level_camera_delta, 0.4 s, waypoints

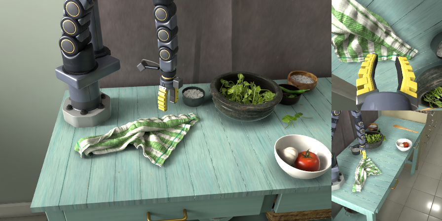R 9 565 832, 1 100 1, 60 -1 80, 36. Camera 669, 0 58 81, 100 0 0

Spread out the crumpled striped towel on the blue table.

R369488418519492517498
